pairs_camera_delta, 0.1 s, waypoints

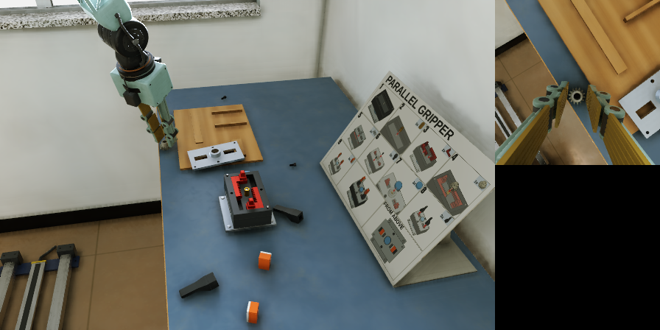R -236 -84 1216, 12 62 77, 88 30 -38, 34. Camera 710, 1 -80 -60

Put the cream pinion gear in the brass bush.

position x=+2 y=+2 z=+1 rotation rx=+0.0 ry=+0.0 rz=-0.1
